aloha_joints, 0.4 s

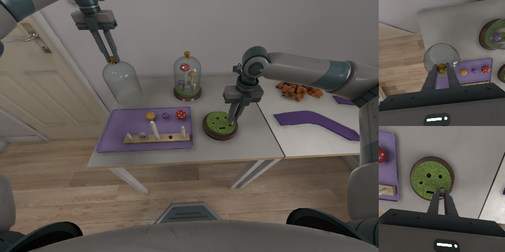R joints 87 47 -84 122 89 -94 74, 512 -217 80, 0 0 -100, 1 -100 0, 14. L joints 108 32 -98 59 -78 99 -152, 747 309 248, -1 0 -100, 1 -100 0, 27. Torso joints 578. Base. Head -3 52. Camera 131 -4 536, 61 -3 -79, -5 -100 0
[1.885, 0.550, -1.703, 1.034, -1.354, 1.736, -2.651, 0.21, 1.512, 0.823, -1.470, 2.124, 1.560, -1.641, 1.291, 0.11, 0.578, 0.000, 0.000, 0.000, -0.048, 0.909]

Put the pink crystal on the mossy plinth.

[1.886, 0.550, -1.702, 1.033, -1.353, 1.737, -2.651, 0.00, 1.491, 0.822, -1.479, 2.126, 1.535, -1.628, 1.293, 0.00, 0.578, 0.000, 0.000, 0.000, -0.048, 0.909]
